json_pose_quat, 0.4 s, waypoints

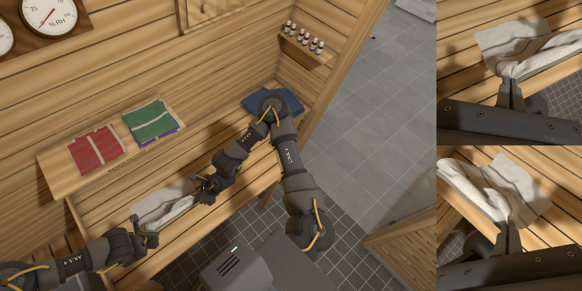R 445 -150 188, 32 35 -88, 74 -68 0, 2. L 455 83 187, 34 -30 -89, -66 -75 1, 3. Base. Camera 122 47 1189, 39 -37 -85, -66 -75 2
{"right": {"position": [0.445, -0.150, 0.188], "rotation": [0.099, -0.889, -0.389, -0.222], "gripper": 0.002}, "left": {"position": [0.455, 0.083, 0.187], "rotation": [0.085, 0.910, -0.342, 0.218], "gripper": 0.003}, "base": [0.000, 0.000, 0.000]}

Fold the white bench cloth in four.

{"right": {"position": [0.430, -0.149, 0.250], "rotation": [0.070, -0.908, -0.374, -0.179], "gripper": 0.001}, "left": {"position": [0.447, 0.093, 0.249], "rotation": [0.082, 0.886, -0.421, 0.174], "gripper": 0.000}}
